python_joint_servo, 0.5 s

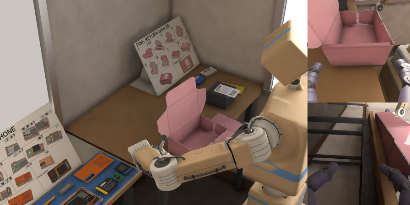R joints 14 40 -71 42 33 75 56, 326 -270 729, 43 90 -3, 1 3 100, 71, tips 0 -44 146, 0 43 147. L joints 67 45 -84 79 -45 41 123, 410 144 873, -8 -88 -47, -100 9 0, 126, tips 0 74 146, 0 -74 146. Torso joints 479. Base. Camera -374 1376 2135, 48 -67 -57, -81 -59 0
right.servo_j([0.241, 0.696, -1.238, 0.732, 0.572, 1.305, 0.976])
right.gripper.move(0.071)
right.move_thumb(0.000, -0.044, 0.146)
right.move_index(0.000, 0.043, 0.147)
left.servo_j([1.171, 0.787, -1.468, 1.371, -0.784, 0.714, 2.155])
left.gripper.move(0.126)
left.move_thumb(0.000, 0.074, 0.146)
left.move_index(0.000, -0.074, 0.146)
torso.move(0.479)
base.move(0.000, 0.000, 0.000)

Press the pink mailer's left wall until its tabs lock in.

right.servo_j([0.240, 0.694, -1.237, 0.730, 0.571, 1.306, 0.976])
right.gripper.move(0.072)
right.move_index(0.000, 0.044, 0.147)
left.servo_j([1.398, 0.788, -1.522, 1.568, -0.936, 0.490, 2.343])
left.gripper.move(0.092)
left.move_thumb(0.000, 0.058, 0.146)
left.move_index(0.000, -0.050, 0.147)
